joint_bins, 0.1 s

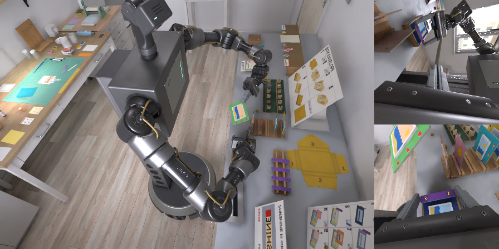R joints 51 26 -81 100 -40 -9 -130, 431 35 66, -1 76 -64, 100 2 0, 85. L joints 49 51 -64 89 -69 49 -97, 409 213 164, -35 -90 -27, -41 -11 91, 2. Torso joints 808. Base. Camera 397 -610 1018, -24 57 -79, 96 24 -12

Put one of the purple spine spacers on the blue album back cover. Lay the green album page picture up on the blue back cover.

127 127 127 125 129 129 125 186 128 128 128 128 128 128 128 0 128 128 128 128
